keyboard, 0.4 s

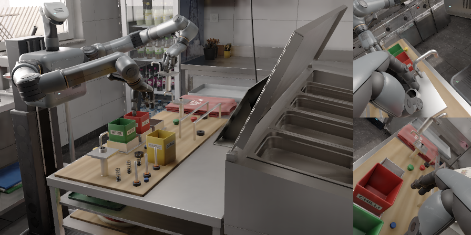R -151 472 1588, 2 100 2, 48 -2 88, 96, tips 17 -13 122, 29 106 123, 6 107 125, -13 40 66. L -48 374 1947, -20 98 8, 54 4 84, 15, tips 17 -31 123, 25 -60 124, 6 -65 123, -14 -42 56. Base. Camera 649, -1 31 95, 100 2 0

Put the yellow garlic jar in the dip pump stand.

R> d38 f1 s85 e2 j1 x1 L> x15
